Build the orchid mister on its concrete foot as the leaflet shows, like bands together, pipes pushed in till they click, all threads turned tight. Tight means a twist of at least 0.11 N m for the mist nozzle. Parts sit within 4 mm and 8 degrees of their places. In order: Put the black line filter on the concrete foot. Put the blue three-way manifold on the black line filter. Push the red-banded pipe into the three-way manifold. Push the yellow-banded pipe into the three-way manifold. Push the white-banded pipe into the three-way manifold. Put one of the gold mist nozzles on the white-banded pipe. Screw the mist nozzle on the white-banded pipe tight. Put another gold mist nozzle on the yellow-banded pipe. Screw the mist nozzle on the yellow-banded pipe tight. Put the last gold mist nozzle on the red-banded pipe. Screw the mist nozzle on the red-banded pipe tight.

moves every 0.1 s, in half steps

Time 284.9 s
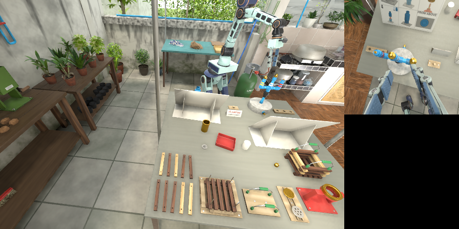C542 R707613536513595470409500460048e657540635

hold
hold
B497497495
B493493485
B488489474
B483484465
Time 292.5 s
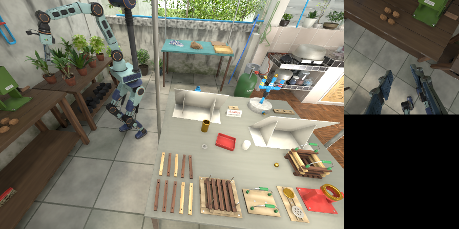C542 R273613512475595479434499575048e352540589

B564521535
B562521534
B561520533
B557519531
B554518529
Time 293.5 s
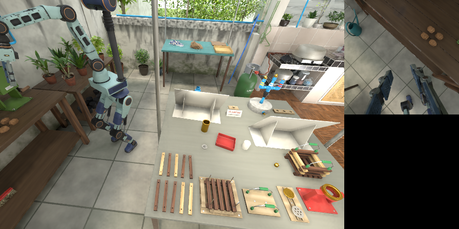C542 R270613432481595474419499558048e329540527

B528509516
B523507513
B518505510
B513504507
B507502503
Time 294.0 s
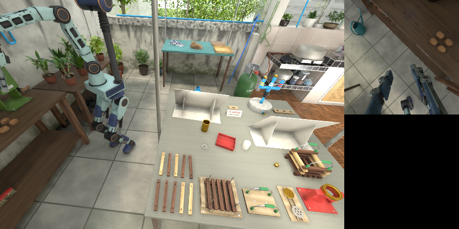C542 R271613419482595473416499555048e327540514

B503501501
B504501502
B509503505
B515505508
B521507511
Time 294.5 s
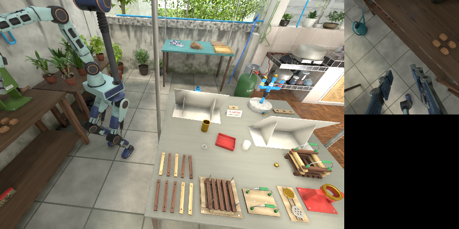C542 R272613412482595473415500553048e326540510

B527508514
B532509516
B536511519
B540513521
B544514523
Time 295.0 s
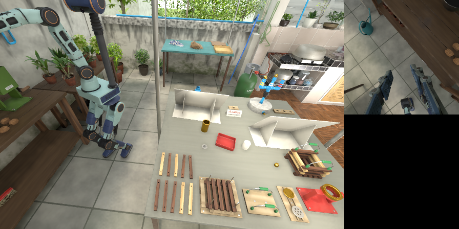C542 R276613388484595471412500547048e323540490

B549516526
B553517528
B556518530
B560520532
B562521533
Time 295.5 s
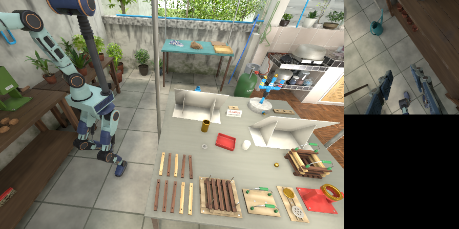C542 R286613349488595470407500537048e321540457

B564521533
B566521534
B567522536
B568523536
B568523536
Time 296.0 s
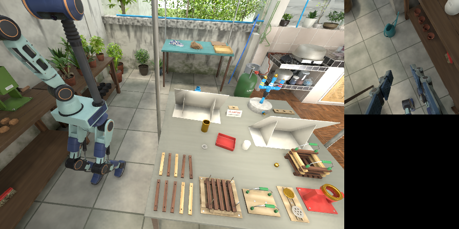C542 R303613304492595469403499524048e323540417

B568522536
B569522536
B568523536
B566522535
B565522535
